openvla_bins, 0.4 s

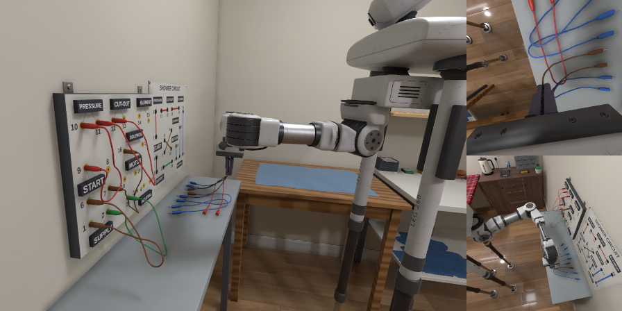R -18 71 1102, -6 96 26, -99 -9 12, 3. Base. Camera 1247, 6 -97 -24

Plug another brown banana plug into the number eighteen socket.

120 68 114 134 129 128 12 128 128 128
